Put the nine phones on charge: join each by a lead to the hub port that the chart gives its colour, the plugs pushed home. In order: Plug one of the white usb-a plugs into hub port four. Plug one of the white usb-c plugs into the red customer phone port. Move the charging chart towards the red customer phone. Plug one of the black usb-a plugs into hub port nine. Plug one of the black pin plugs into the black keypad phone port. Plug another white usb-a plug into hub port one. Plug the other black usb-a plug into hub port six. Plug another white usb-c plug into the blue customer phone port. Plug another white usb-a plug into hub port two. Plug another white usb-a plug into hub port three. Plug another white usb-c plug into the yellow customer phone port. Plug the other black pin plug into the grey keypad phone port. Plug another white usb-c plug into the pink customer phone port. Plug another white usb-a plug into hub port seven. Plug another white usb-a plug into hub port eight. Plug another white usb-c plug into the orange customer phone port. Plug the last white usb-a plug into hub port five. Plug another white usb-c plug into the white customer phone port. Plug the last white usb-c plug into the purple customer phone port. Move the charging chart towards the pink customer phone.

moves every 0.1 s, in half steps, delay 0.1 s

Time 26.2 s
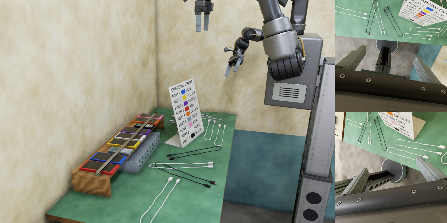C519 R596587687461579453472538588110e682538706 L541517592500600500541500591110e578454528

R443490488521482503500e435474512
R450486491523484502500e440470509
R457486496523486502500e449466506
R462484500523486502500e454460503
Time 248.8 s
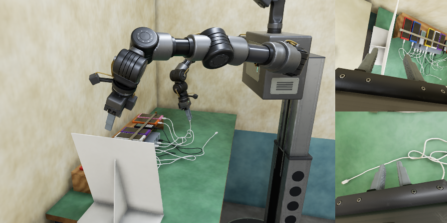C519 R538659679531595496491499400026e549550712 L456578455467587536527472592060e536523472

R522506607502404499500e526508524
R514506602502402499500e526508524
R507506595501402502500
R505506591501402502500e540502534
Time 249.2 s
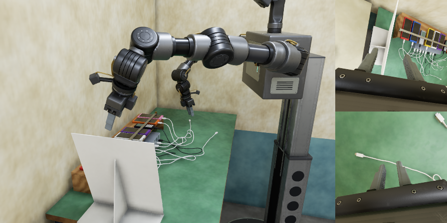C519 R541660701526595517556499417026e555551718 L456578455467587536527472592060e536524472

R503504588500404500500e550504539
R503506588502404499500e561504545
R503518581501410502500e567512543
R502536572501418502500e563518536
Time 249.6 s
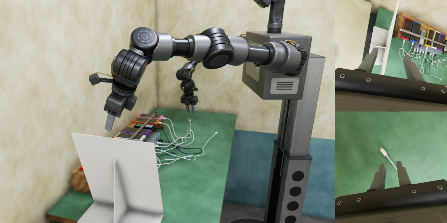C519 R541662718509595529595500470026e566553727 L456578455467587536527472592060e536523472

R501550551500442500500e540526520
R499556524500472500500
R498546504
R498524497501498502500
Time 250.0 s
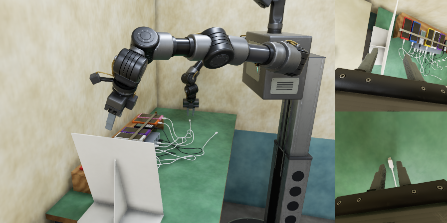C519 R541672725502595531600499496026e570558728 L456578455467587536527472592060e536524472

R499506498
hold
hold
hold
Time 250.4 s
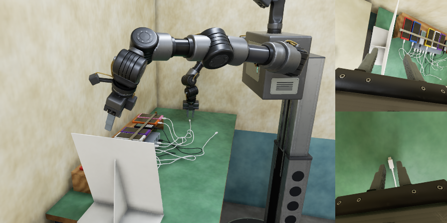C519 R541673725501595531600500496026e570559728 L456578455467587536527472592060e536524472

R498514501
R498530501497498499500
R498536501
R501534502
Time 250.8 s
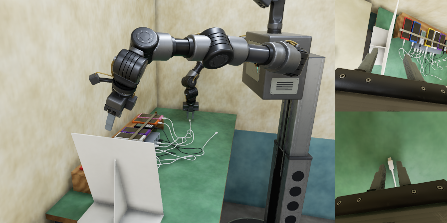C519 R541678725501595530600500497026e569562727 L456579455467587536527472592060e536524472

R500520500
hold
hold
R500500500500500500474
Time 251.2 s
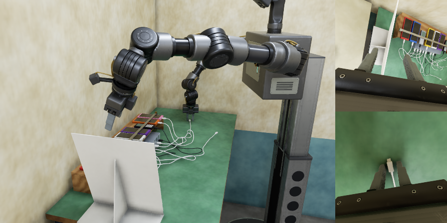C519 R541681725501595530600500497026e569563726 L456578455467587536527472592060e536523472

R500500500
hold
hold
R500494500
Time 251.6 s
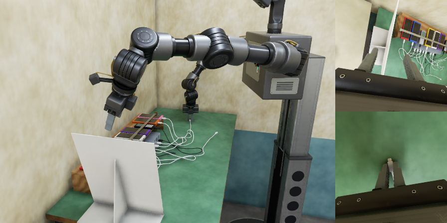C519 R541681725501595530600500497011e569563726 L456578455467587536527472592060e536524472

R500468500
R500440500
R500428500
R501434502502500499500
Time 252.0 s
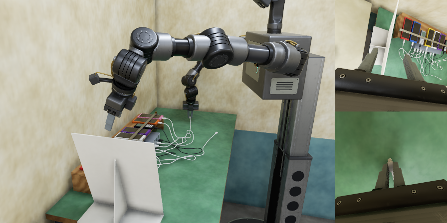C519 R541671725501595530600500497011e572557729 L456578455467587536527472592060e536524472

R501460502
hold
R500500500
hold
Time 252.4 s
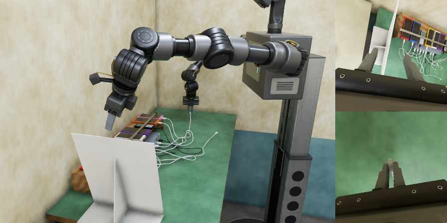C519 R541666725501595531600500497011e573555730 L456578455467587536527472592060e536524472

hold
hold
hold
R502500499
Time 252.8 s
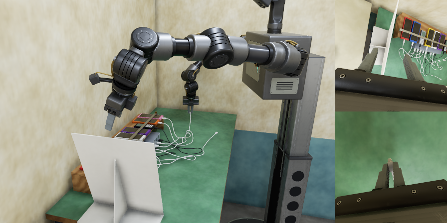C519 R541666725501595531600500497011e573555730 L456578455467587536527472592060e536524472

hold
hold
hold
R505494474500522500500
R509490443500546500500
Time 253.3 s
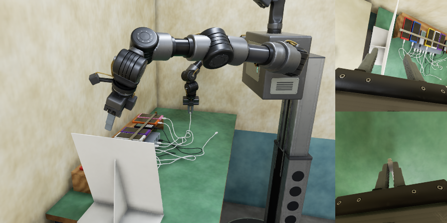C519 R541665724503595530600500492011e572555730 L456578455467587536527472592060e536524472

R513488412500568500500e447508467
R515486396500580500500e439510458
R516484389500588500500
R517484388500590500500e450508461
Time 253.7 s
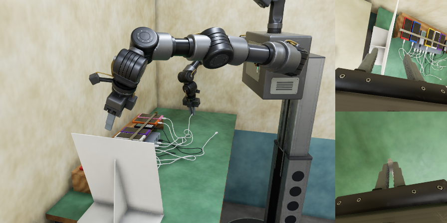C519 R544663704517595525582501442011e561557722 L456579455467587536527472592060e536523472

R517486388499588498500e453502463
R514484387499588498500e461500468
R514486387498588501500
R512486384498590501500
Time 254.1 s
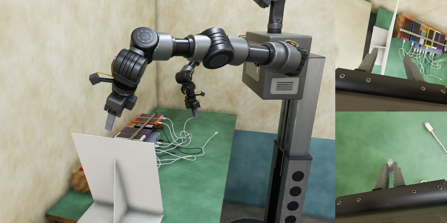C519 R548660681528596510533500405011e554558716 L456578455467587536527472592060e536523472

R509486386500590500500
R501484391500590500500
R492486397498588501500
R482488400498588501500
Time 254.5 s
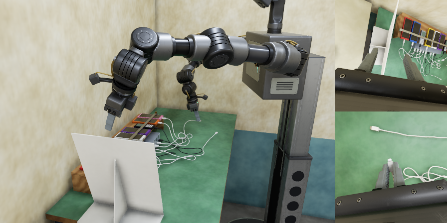C519 R549657658528596492470500405011e552562712 L456578455467587536527472592060e536523472

R473490404497590499500e490514485
R465488406500592500500
R452488412500592500500
R443490416500594500500
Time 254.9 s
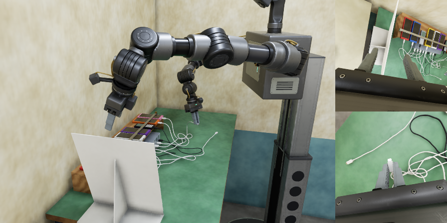C519 R542654639517596477419500441011e549565708 L456578455467587536527472592060e536523472

R430492419498596501500
R424492423498596501500
R418490429498596501500
R417492431500596500500e462512439
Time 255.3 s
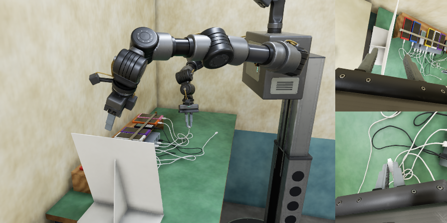C519 R527653623498595470400500506011e544570700 L456578455467587536527472592060e536523472

R417492434500594500500e457508428
R415492433501594502500e454508415
R417492434501596502500e454508404
R417490434501596502500
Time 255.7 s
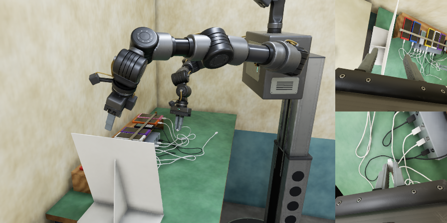C519 R510651609481596478425500567011e535572683 L456578455467587536527472592060e536523472

R418490436501596502500
R418490436501596502500
R420492437501596502500
R422494440501592502500
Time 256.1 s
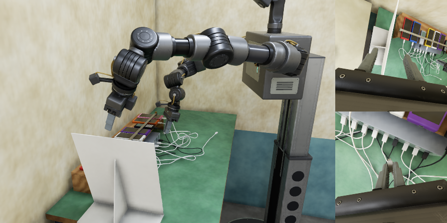C519 R493649595471596495484500599011e529572656 L456578455467587536527472592060e536523472

R422506454501580502500
R424520472501560502500
R437530494501532502500
R451532509499512503500
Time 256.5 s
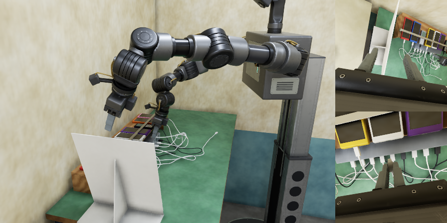C519 R478653588472595509527499596011e529571632 L456579455467587536527472592060e536523472

R472524512
R488510507
hold
hold
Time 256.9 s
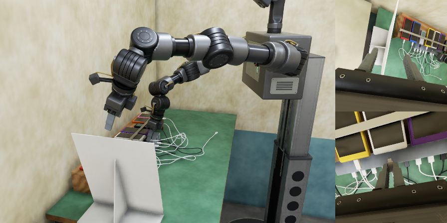C519 R475656589470595508528500596011e530572630 L456578455467587536527472592060e536523472

hold
hold
hold
R499500503
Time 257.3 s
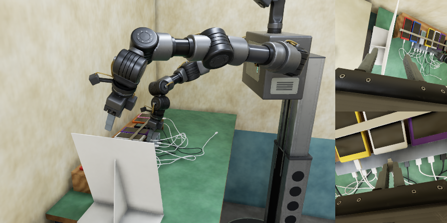C519 R475656589471595508528500596011e530572630 L456578455467587536527472592060e536523472

R499500503
hold
hold
R495500508
R490502514
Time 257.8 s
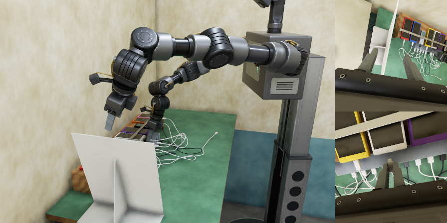C519 R474656589471595508528500596011e530572630 L456578455467587536527472592060e536523472

R487502513
R488500507
R489498505
R488498503
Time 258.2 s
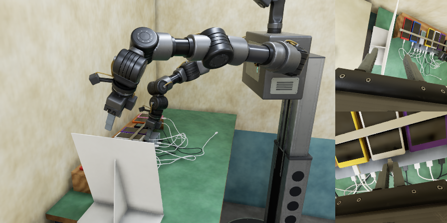C519 R472656592471595508528500596011e530571630 L456578455467587536527472592060e536523472

R486500504
R484500505
R481500507
R479500508
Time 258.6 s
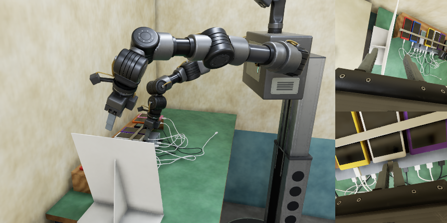C519 R471656592472596508528500596011e530570628 L457578455466587536527472592060e536523472

R481500507
hold
R493500504
R501500502
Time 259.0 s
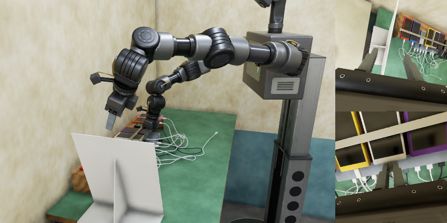C519 R470656592472596508528500596011e530570627 L457578455466587536527472592060e536523472

R503500501
hold
R503500501
hold
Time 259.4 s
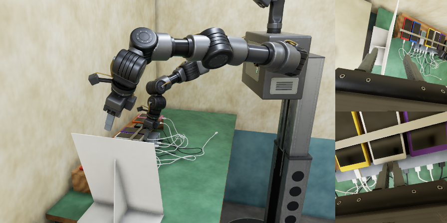C519 R470656592471595508528500596011e530571629 L456578455467587536527472592060e536523472

R503500501502500499500
hold
hold
hold
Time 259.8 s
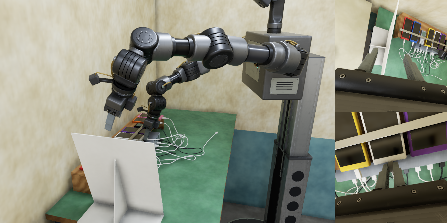C519 R470656592471595509528500596011e530571629 L456579455467587536527472592060e536523472

R503500501500500500514
R503500501500500500509
hold
hold
R504482500
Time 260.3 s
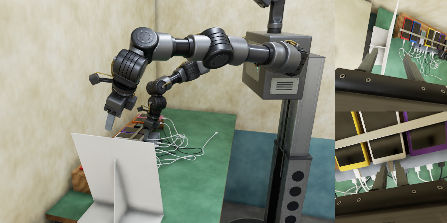C519 R470656592470595509528500596020e530571629 L456578455467587536527472592060e536523472

R511454498
R525438503499484498506
R546442516500460500500
R563462534500434500500
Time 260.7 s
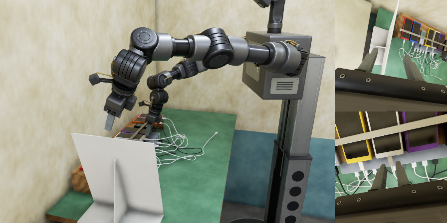C519 R475646593470595505516500599026e527568640 L456579455467587536527472592060e536523472

R575488548500416500500e505504641
R583510554501406497500e518506642
R588518554501400497500e528508636
R588518551501400497500e535506624
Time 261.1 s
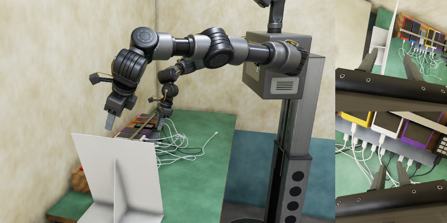C519 R491646603472595487455499589026e530569668 L456578455467587536527472592060e536523472

R588516551499400498500e539504612
R589516553499400498500e541498599
R592516556499398498500e540496586
R593516558499398498500e536490572
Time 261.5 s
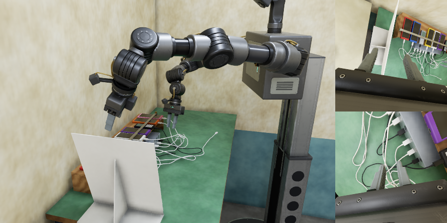C519 R509649614488595472408499539026e537569689 L456578455467587536527472592060e536523472

R593518558499398498500
R592516556499400498500
R592516560499400498500
R590514562499400498500
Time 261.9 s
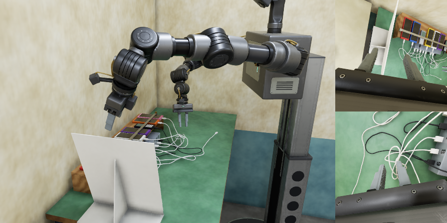C519 R527652626509595471405500470026e543567700 L456578455467587536527472592060e536523472

R591516563502400499500
R589516563502402499500e502484511
R587516564500400500500
R585514565499402498500
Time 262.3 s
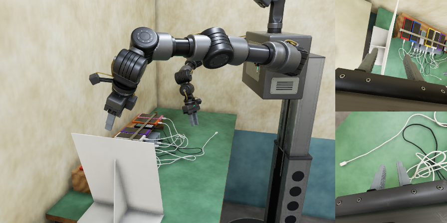C519 R545655639525595484447500415026e544564703 L456578455467587536527472592060e536523472

R585514565501400497500
R583514566502402499500e487484491
R581514565500402500500e485484488
R579514566500402500500
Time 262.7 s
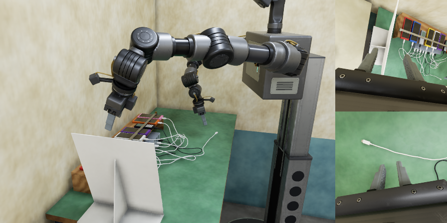C519 R562658653530595504515500401026e543562702 L456578455467587536527472592060e536523472

R578516565502402499500
R574522562502406499500
R564538554500416500500
R549552540500438500500
